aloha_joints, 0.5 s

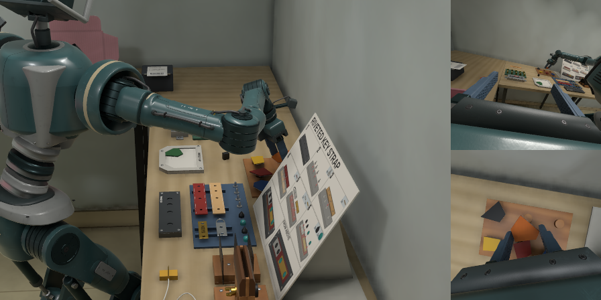R joints 62 75 -66 107 -118 81 58, 471 -429 73, 30 -22 -93, -44 -90 7, 53. L joints -20 39 60 117 131 -85 132, 307 377 263, 55 -83 -7, -83 -56 3, 110. Torso joints 320. Base. Camera -1019 -1356 882, 73 55 -41, 60 -80 1
[-0.357, 0.685, 1.055, 2.044, 2.290, -1.482, 2.308, 1.00, 1.081, 1.301, -1.153, 1.872, -2.058, 1.413, 1.019, 0.48, 0.320, 0.000, 0.000, 0.000]

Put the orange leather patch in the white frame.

[-0.357, 0.685, 1.056, 2.044, 2.290, -1.482, 2.308, 1.00, 1.145, 1.300, -1.133, 2.124, -1.977, 1.516, 0.476, 0.44, 0.320, 0.000, 0.000, 0.000]
